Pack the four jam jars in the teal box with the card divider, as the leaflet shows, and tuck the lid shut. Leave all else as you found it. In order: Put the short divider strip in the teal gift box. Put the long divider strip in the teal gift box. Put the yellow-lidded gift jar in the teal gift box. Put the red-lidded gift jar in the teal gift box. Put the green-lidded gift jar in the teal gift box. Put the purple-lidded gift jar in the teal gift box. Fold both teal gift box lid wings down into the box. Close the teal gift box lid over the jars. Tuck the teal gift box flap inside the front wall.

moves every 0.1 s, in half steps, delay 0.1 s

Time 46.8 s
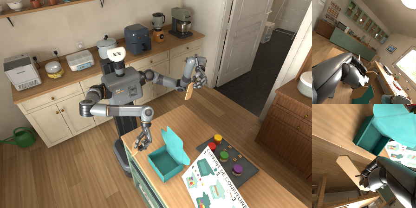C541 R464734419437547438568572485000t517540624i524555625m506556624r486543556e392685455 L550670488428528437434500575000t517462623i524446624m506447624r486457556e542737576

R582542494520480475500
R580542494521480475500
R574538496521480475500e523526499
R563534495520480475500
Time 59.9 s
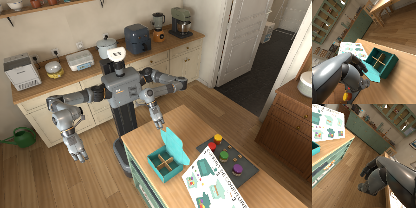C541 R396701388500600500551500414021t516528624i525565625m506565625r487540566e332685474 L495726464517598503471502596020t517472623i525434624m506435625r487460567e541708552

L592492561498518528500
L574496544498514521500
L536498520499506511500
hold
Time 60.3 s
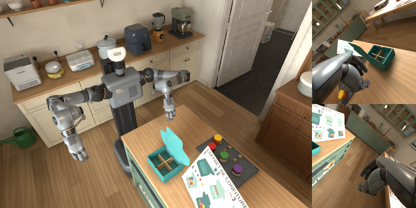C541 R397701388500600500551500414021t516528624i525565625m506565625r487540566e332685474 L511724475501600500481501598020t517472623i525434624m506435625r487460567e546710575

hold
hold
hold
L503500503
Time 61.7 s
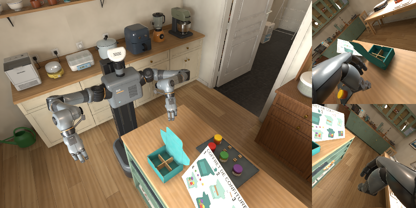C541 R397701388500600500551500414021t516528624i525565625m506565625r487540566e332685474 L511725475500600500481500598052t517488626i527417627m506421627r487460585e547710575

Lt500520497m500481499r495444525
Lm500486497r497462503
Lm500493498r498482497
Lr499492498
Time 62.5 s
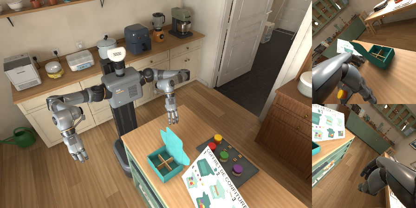C541 R397701388500600500551500414024t516526624i526569626m506563623r487540566e332685474 L511725475500600500481500598096t517513621i529394624m506393625r482393621e547710575

Rt500466499i503533499m500481462
Rt501469497i503526497m500489465
Rm500498477
Rm500499489
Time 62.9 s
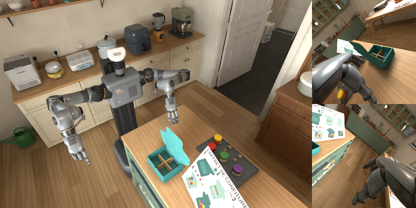C541 R397701388500600500551500414068t517490623i529603624m506544581r487540566e332685474 L511725475500600500481500598096t517513621i529394624m506393625r482393621e547710575

Rt500497499i500502499m500499494
Rm500500497
R500494500 L500494500
R500480500e500482500 L500482500e501480502
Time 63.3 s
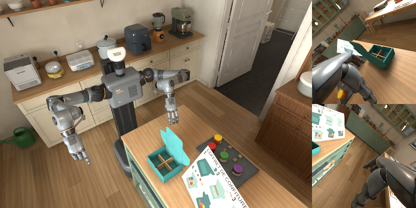C541 R397700388500600500551500414069t517487622i529601625m506544575r487540566e332685474 L511724475500600500481500598096t517513621i529394624m506393625r482393621e546710575

R501464502e498464501 L500466500e501462502
R499456503e499454503 L499456503e501454502
R499462503e501458502 L499460503e500460500
R500470500e500468500 L500472500e500470500
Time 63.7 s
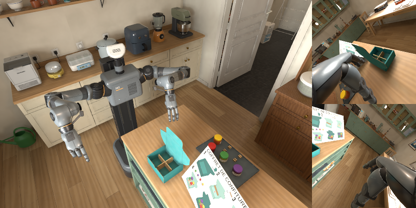C541 R397692388500600500551500414069t517487622i529601625m506544575r487540566e332676475 L511716475500600500481500598096t517513621i529394624m506393625r482393621e547701575

L502488499
hold
hold
hold
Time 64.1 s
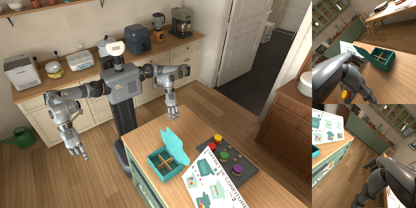C541 R397691388500600500551500414069t517487622i529601625m506544575r487540566e332674475 L511714475500600500481500598096t517513621i529394624m506393625r482393621e547699575

hold
B500500501
B499500506
B497500516
B496500528
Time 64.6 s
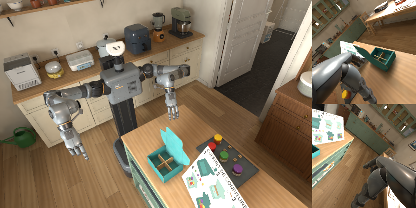C541 R398691388500600500552500415069t517487622i529601625m506544575r487540566e334674474 L512714476501600500480500598096t517513621i529394624m506393625r482393621e546699578

R503498503 B494500538
B492500547
R505498503 L503500503 B491500555
B490499562
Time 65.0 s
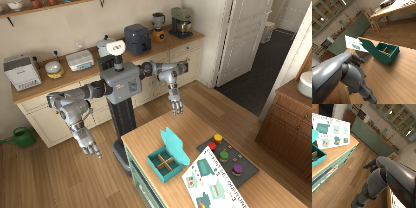C541 R419691389500600500562500421069t517487622i529601625m506544575r487540566e346674466 L521714491500600500469500595096t517513621i529394624m506393625r482393621e542699598

B489499568
B488499573
R501498502 B487499576
B486499579
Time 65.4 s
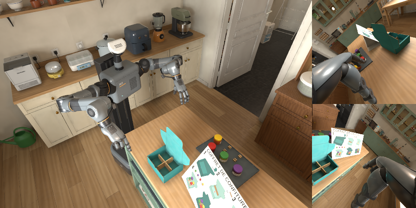C541 R454691398500600500577500436069t517487622i529601625m506544575r487540566e367674457 L533714519500600500449500586096t517513621i529394624m506393625r482393621e530699629

L499498503 B486499580
B487499580
B488499577
B488499574
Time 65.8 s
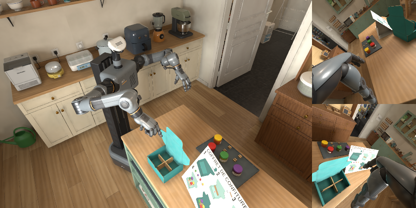C541 R491690418500600500590500456069t517487622i529601625m506544575r487540566e392674454 L538714554500600500430500572096t516513621i529394624m506393625r482393621e510699659

B488499569
B489499563
B491499555
L499500498 B492499548
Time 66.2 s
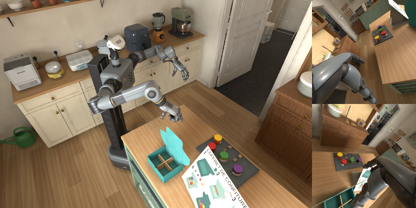C541 R518690440500600500597500476069t517487622i529601625m506544575r487540566e413674455 L536714583500600500417500556096t516513621i529394624m506393625r482393621e488699680

R499502496 B493499538
B495500529
L499498496 B497500518
R499500496 B499500508
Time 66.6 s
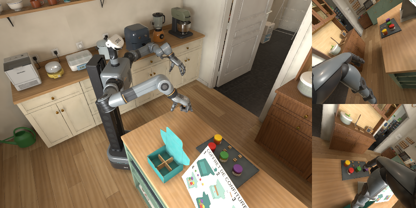C541 R530690454500600500599500486069t517487622i529601625m506544575r487540566e422674457 L533714598500600500411500547096t516513621i529394624m506393625r482393621e476699688

R499500496 L501500496
hold
hold
hold
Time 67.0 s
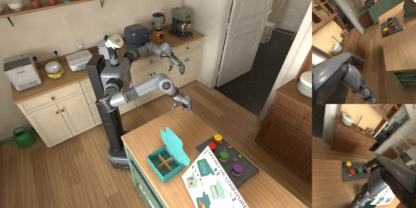C541 R530690454500600500599500487069t517487622i529601625m506544575r487540566e422674457 L532714598500600500411500546096t517513621i529394624m506393625r482393621e476699688

L499500503
hold
hold
hold
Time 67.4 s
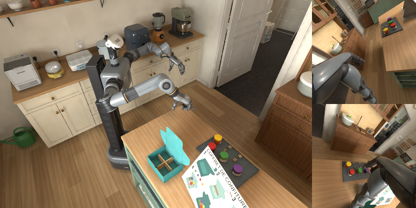C541 R530690454500600500599500487069t517487622i529601625m506544575r487540566e422674457 L532714598500600500411500546096t517513621i529394624m506393625r482393621e476699688

B501500502
B507500512
B515500529
R508502504 L505502503 B523501547
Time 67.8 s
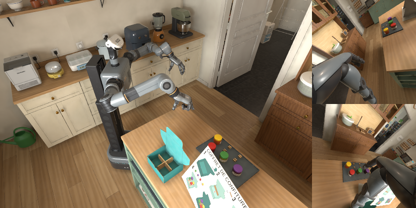C541 R533690456501600500599499489069t517487622i529601625m506544575r487540566e429674458 L533714600501600501410500544096t517513621i529394624m506393625r482393621e476699690

L510506505 B530502560
R511502509 B535502567
L504502507 B537502568
B536502567
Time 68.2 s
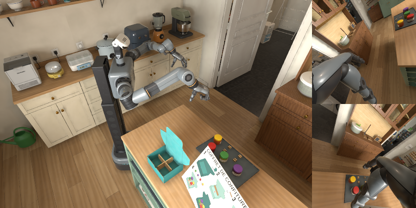C541 R569691483500600500600500507069t517487622i529601625m506544575r487540566e467674466 L542715624500600500404500528096t517513621i529394624m506393625r482393621e468699702

B533502563
B528502554
B521501540
R495498497 L495498497 B513501523
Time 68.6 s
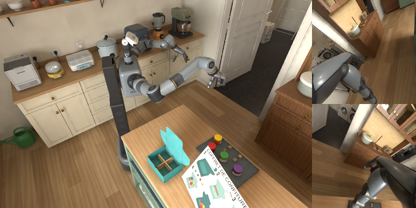C541 R598691515500600500597500525069t517487622i529601625m506544575r487540566e498674478 L546715649500600500400500510096t517513621i529394624m506393625r482393621e459699712

R493498492 L496496493
hold
hold
R497498499
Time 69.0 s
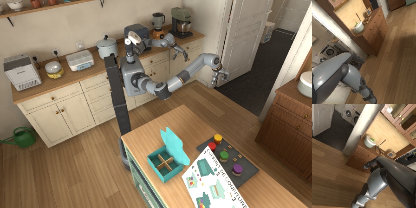C541 R601690519500600500596500527069t517487622i529601625m506544575r487540566e500674479 L546714652500600500400500507096t517513621i529394624m506393625r482393621e459699712

hold
hold
R500500500
hold
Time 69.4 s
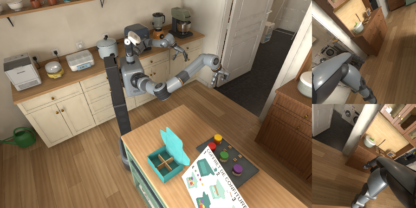C541 R601690519500600500596500527069t517487622i529601625m506544575r487540566e500674479 L547714652500600500400500507096t517513621i529394624m506393625r482393621e459699712

hold
hold
R499534477490510501500t500504501i500498500
R499570450480520502500t500509502i500493500
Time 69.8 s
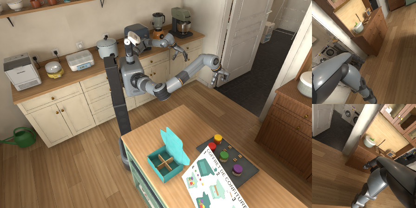C541 R601691518500600499597500526069t517487622i529601625m506544575r487540566e499675478 L546714652500600500400500507096t517513621i529394624m506393625r482393621e459699712

R498584438478524503500t500510502i499491500
R497582436478524503500t499508501i499493499
R498582438476524503500i500499499
R497582442475524501500t500503500i500499500
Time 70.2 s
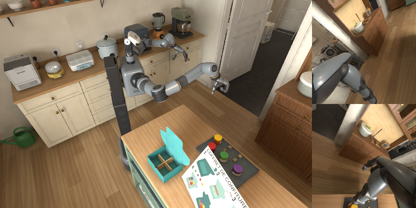C541 R600709504496598482600505508053t517498624i528590625m506544575r487540566e496677476 L546714652500600500400500507096t517513621i529394624m506393625r482393621e459699712

R497582442475524501500t500503500i500499500
R498582440475524501500t500503500
R498582440475524501500t500504500i499495500m500500499
R498582440475524501500t500500499i500500499m500499500
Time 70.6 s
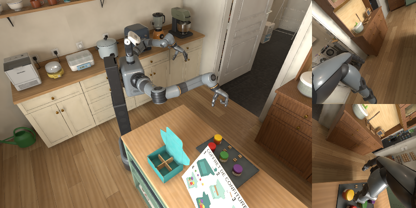C541 R599727491490593466599506489049t517502624i527590625m506544575r487540566e496680475 L546714652500600500400500507096t517513621i529394624m506393625r482393621e459699712

R500582439476524503500t500505500i499495500m500500499
R500582439476522503500t500499500i500503500m500500501
R499584442473522502500t500499500
R499582442473522502500e531528513
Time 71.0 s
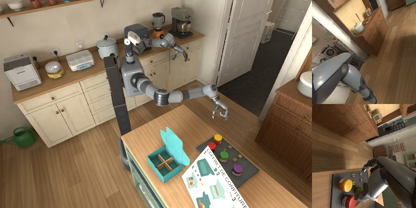C541 R599745477481586452595505470046t517504624i527588625m506544575r487540566e501686476 L546714652500600500400500507096t517513621i529394624m506393625r482393621e459699712

R497576444477522501500i500501500
R500562452482518502500
R498538473488510502500
R500512492
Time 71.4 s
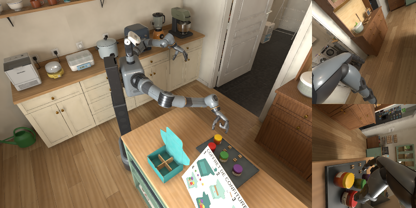C541 R598760465471577443590501456048t517503624i528590625m506544575r487540566e507692479 L546714652500600500400500507096t517513621i529394624m506393625r482393621e459699712

Rm500500499
hold
hold
hold
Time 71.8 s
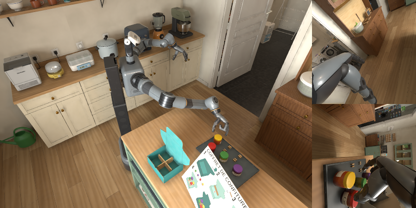C541 R598760465471576442590500456048t517503624i528590625m506544575r487540566e507692479 L546714652500600500400500507096t517513621i529394624m506393625r482393621e459699712

Re497508497
Re494520494
R498500501e491532490
Re491536492 Le501498502
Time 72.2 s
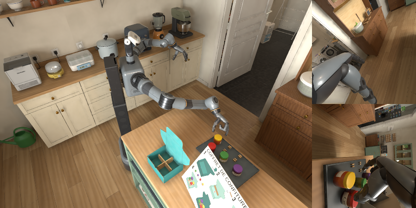C541 R598760465472576442590500456048t517503624i528590625m506544575r487540566e506696478 L546714652500600500400500507096t517513621i529394624m506393625r482393621e459699712

R500502500e492538494 Le501498502
Re492544496 Le501500502
Re491548497
Re494550500
